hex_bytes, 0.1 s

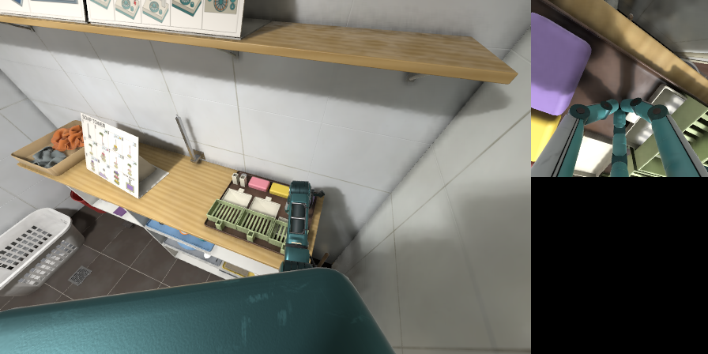R 133 737 431, -2 100 -6, -35 -7 -94, 5, tips 0 -11 152, 10 6 152, -10 6 152. Base. Head 83 49. Camera 1557, 0 75 66, 100 0 0

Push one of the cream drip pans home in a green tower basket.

7FE85B804800800800F5E800800800800800800800800800800800800800800
